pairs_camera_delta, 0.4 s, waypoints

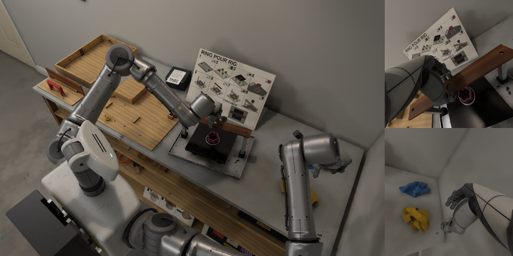R 426 138 924, 1 64 77, 92 -32 25, 46, tips 14 20 134, 25 82 135, 6 82 135, -11 43 71. L 96 -27 1265, 0 63 78, -39 72 -58, 38, tips 14 -23 134, 26 -77 135, 6 -77 136, -11 -47 60. Base. Camera 2002, 0 -64 -77

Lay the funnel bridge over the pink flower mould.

R: position x=+0 y=+0 z=+0 grip=+1 thumb thumb_x=+0 thumb_y=+0 thumb_z=+0 index index_x=+0 index_y=-1 index_z=+1 middle middle_x=+0 middle_y=+0 middle_z=+0 ring ring_x=+0 ring_y=+0 ring_z=+0 | L: position x=+1 y=+4 z=+5 grip=-14 thumb thumb_x=+4 thumb_y=-35 thumb_z=-11 index index_x=-2 index_y=+18 index_z=-5 middle middle_x=-1 middle_y=+18 middle_z=-6 ring ring_x=+0 ring_y=+0 ring_z=+0 | base forward=+0 left=+0 turn_left=+0.0
